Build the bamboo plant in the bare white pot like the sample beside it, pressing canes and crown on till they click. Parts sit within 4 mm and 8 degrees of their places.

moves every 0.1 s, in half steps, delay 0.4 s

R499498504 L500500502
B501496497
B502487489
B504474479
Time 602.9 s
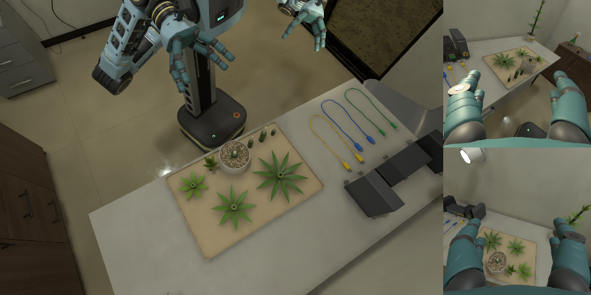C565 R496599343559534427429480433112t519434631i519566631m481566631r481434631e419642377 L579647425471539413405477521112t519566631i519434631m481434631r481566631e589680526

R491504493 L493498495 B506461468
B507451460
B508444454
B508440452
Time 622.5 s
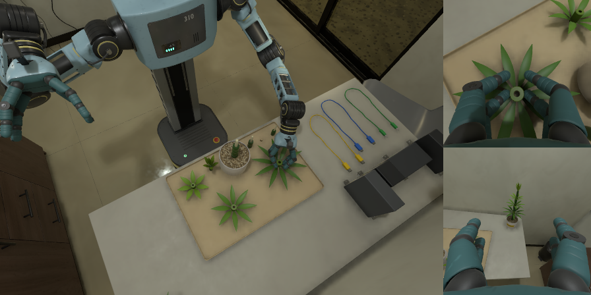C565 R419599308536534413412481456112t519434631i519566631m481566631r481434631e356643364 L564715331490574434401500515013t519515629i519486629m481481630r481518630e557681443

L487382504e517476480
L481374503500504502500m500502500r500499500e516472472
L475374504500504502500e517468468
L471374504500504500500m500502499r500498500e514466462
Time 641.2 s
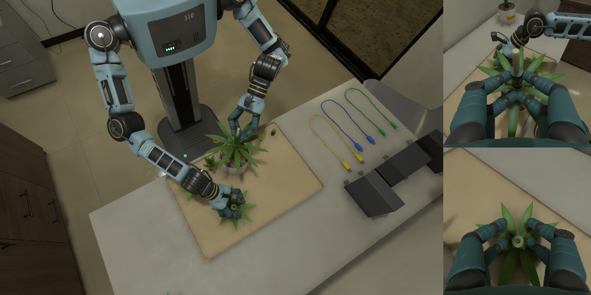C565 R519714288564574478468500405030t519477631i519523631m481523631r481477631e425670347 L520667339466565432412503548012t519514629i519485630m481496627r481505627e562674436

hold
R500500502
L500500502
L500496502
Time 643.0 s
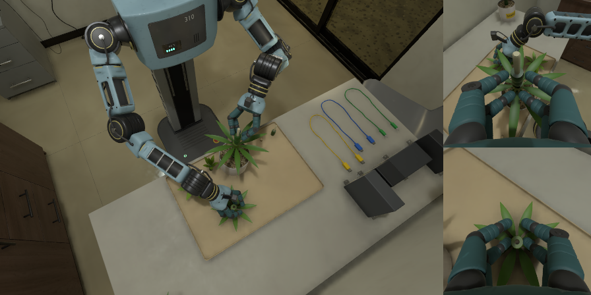C565 R519714287564574478468500405012t519486630i519514630m481517631r481483631e424670347 L521666339466567434412503548029t518523630i519477631m481485629r481515629e562673434

R517376456t500494502i500509503 L585492580512466500500e530492569
R518372460 L589508578514460500500r500501500e527494577
R517370470 L586524572516456500500e522494578
R515366482 L577540562516456500500e513496575
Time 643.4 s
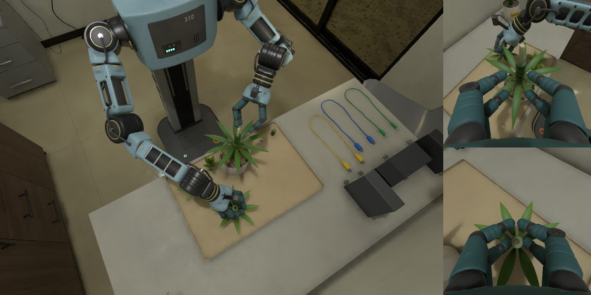C565 R521699283564574478468500405011t519485631i519512630m481517631r481482631e426664343 L528661347471568433409501541031t518524631i519477631m481478631r481522631e566671440

R513366496 L568554555516456500500e506500570
R512368514m500498499r500502499 L559568548516456500500
R509370532 L550578542516456498500
R506380555 L543586537516456498500
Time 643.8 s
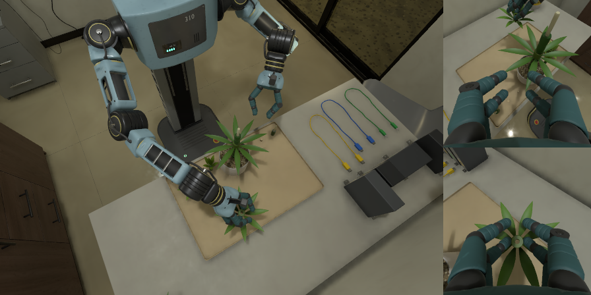C565 R524680277564574478468500405017t519483631i519516631m481518632r481482632e432655340 L541664359485573433402498521031t518524631i519477631m481477631r481523631e570671451

R501392575 L535592534516456498500
R496412594 L529600535516456500500e478520535
R491426610 L521606536516456500500
R487444622m500498499r500502499e482518499 L513610534514460500500
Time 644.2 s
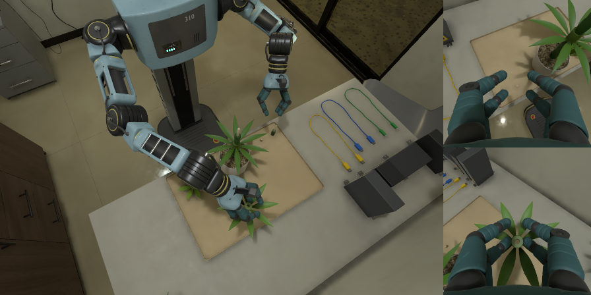C565 R526655281564574478468500405017t519483631i519517631m481518631r481483631e436642338 L553678368503579439400497492031t518524631i519477631m481477631r481523631e569671465

R487456627 L508608529512466498500
R484470633 L503590519510476500500
R484478633m500497500r500503500 L501566508506486499500
R484490629 L500536502
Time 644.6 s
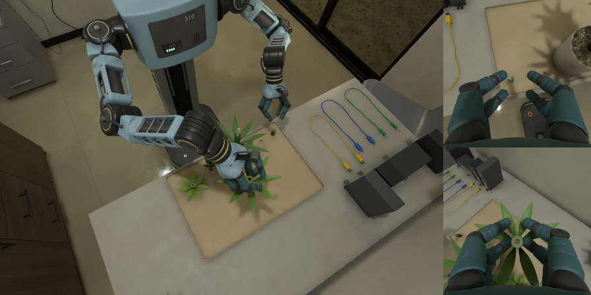C565 R525642295564574477467499405017t519483631i519517631m481518631r481483631e433642337 L558693373515584448405498469031t518524631i519477631m481477631r481523631e567674470

R486498619e505522507
R487508595
R492516566
R495518536r500503499
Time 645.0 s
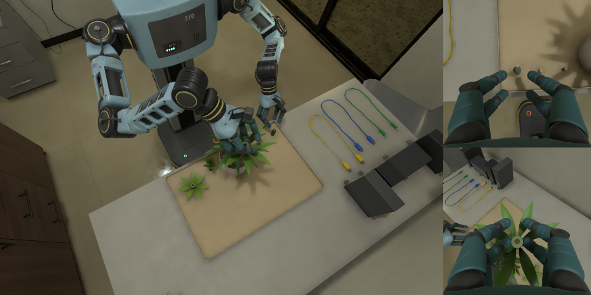C565 R523636318564574477467499406017t519483631i519517631m481517631r481483631e430645337 L559708376522587455410500456031t518524631i519477631m481477631r481523631e563677474

R496518516m500497499
R497512506 L498498500
R498508502
hold
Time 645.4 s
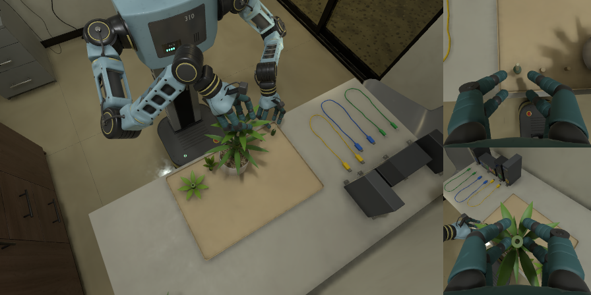C565 R521638333564574478468499405017t519483631i519517631m481517632r481483632e430649338 L559709376522587455410500456031t518524631i519477631m481477631r481523631e562677474

R498502502m500496499
Rr500503498
hold
hold
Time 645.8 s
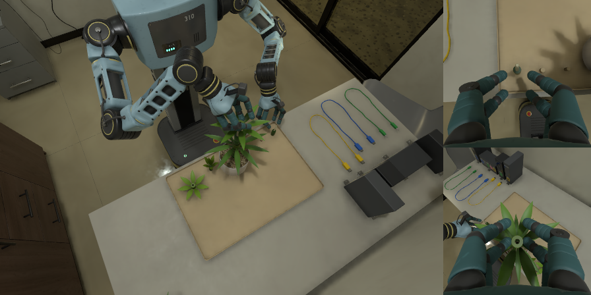C565 R521640334564574478468500405017t519483631i519517631m481517631r481483632e430650338 L559709376522587455410500456031t518524631i519477631m481477631r481523631e562677474

Rr500504499
hold
R498500502 L498502500
R496502501m500496498 L500506498
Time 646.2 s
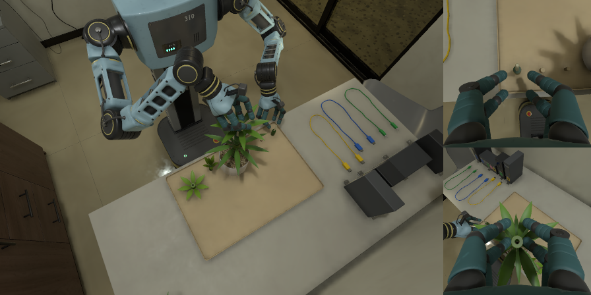C565 R521640334564574478468500405017t519483631i519517631m481517631r481483631e430650338 L559709376522587455410500456031t518524631i519477631m481477631r481523631e562677474

R496506501 L501510496
R496510501 L501512496
R496512501 L500512498
R496512501m500497499 L500512498
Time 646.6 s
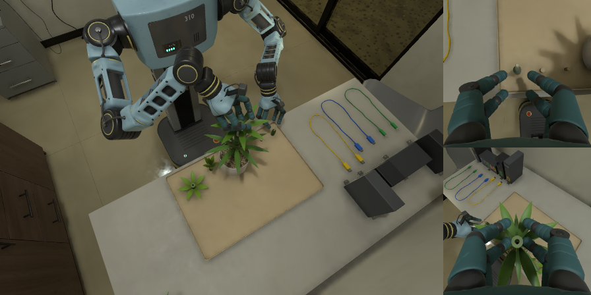C565 R521640334564574478468500405017t519483631i519517631m481517631r481483631e430650338 L559710376522587455410500456031t518524631i519477631m481477631r481523631e562677473

R498512502 L500512498
R498512502 L499512496
R498512502 L498512498
R498512502r500505499 L500512498
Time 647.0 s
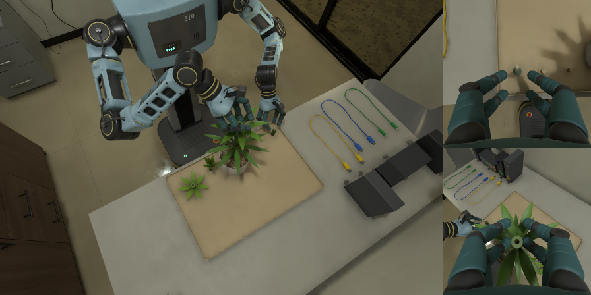C565 R520642334564574478468500405017t519483631i519517631m481517631r481483631e428652338 L559712375522587455410500456031t518524631i519477631m481477631r481523631e562678473

R498512502 L500512498
R498512502 L500510498
R498512502 L498510498
R498512502 L500510498e490510498
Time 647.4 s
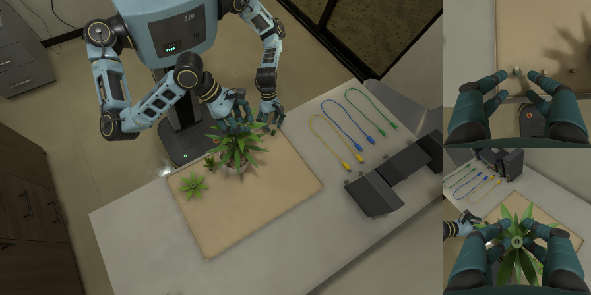C565 R520644334564574478468500405017t519483631i519517631m481517631r481483631e428652338 L559714374522587455410500456031t518524631i519477631m481477631r481523631e561678473

R498512502 L500510500e492510499
R498514502r500504499 Le494506499
R498514502 L498502502
R498512502m500496499
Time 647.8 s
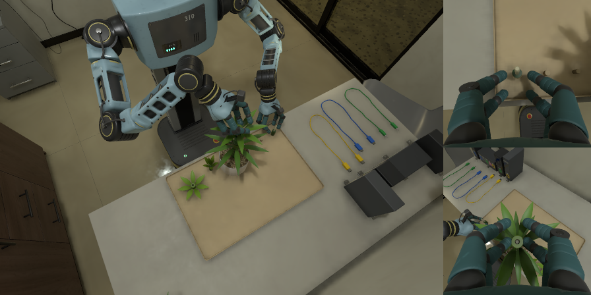C565 R520646334564574478468500405017t519483631i519517631m481517631r481483631e427654338 L560716373522587455410500456031t518524631i519477631m481477631r481523631e561679473

R498512502m500496500
R498512502
R498512502
R498512502m500495499
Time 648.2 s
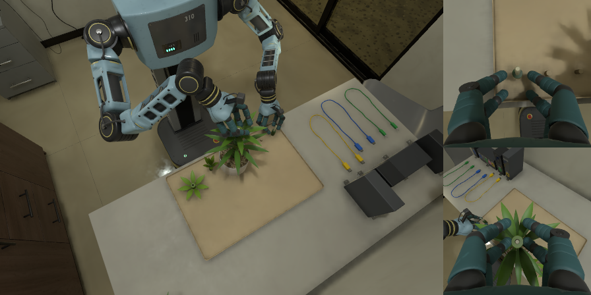C565 R520649334563574478468500405017t519483631i519517631m481517631r481483631e426655339 L560717373522587455410500456031t518524631i519477631m481477631r481523631e560680473

R498510500
hold
Rm500495498
R498500502
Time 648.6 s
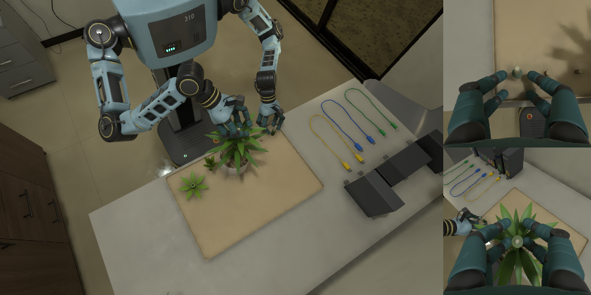C565 R520652334564574478468500405017t519483631i519517631m481517632r481483631e425657339 L560717373522587455410500456031t518524631i519477631m481477631r481523631e560680473

hold
hold
Rm500496498
Rt500494500i500506500m500502498r500498498 Lt500495500i500505500m500506500r500495500
